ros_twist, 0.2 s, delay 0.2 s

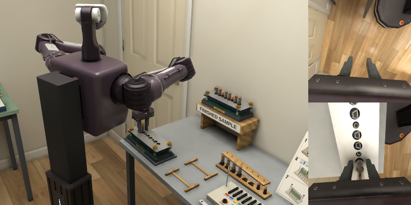R 405 44 887, 0 0 -100, -96 27 0, 34. L 428 393 963, 0 0 -100, -100 -1 0, 36. Base. Camera -716 -944 1741, 70 57 -42, 63 -77 1

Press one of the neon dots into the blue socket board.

right_twist: {linear: {x: -0.002, y: -0.091, z: 0.135}, angular: {x: 0.00, y: 0.00, z: 0.00}}
right_gripper: {position: 0.034}
left_twist: {linear: {x: -0.002, y: 0.001, z: 0.001}, angular: {x: 0.00, y: 0.00, z: 0.00}}
left_gripper: {position: 0.036}
cmd_vel: {linear: {x: 0.000, y: 0.000}, angular: {z: 0.00}}
